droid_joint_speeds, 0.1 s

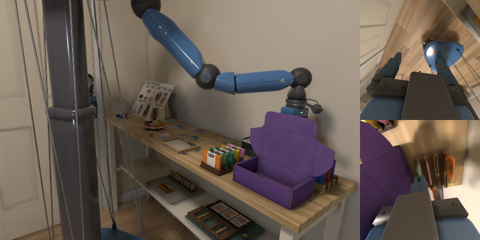R joints 83 38 60 -2 -98 -136, 148 -778 986, -3 1 -100, 80 -60 -3, 3. L joints 29 -9 112 0 -104 -35, 342 359 922, 0 0 -100, -10 -99 0, 94. Torso joints 806. Base. Camera -772 -723 1253, 90 38 -23, 39 -92 2

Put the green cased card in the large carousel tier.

[-0.29, -0.51, 1.20, 0.13, -0.52, 1.06, 1.00, 0.00, 0.00, 0.00, 0.00, 0.00, 0.00, 0.00, 0.000, 0.000, 0.000, 0.00]
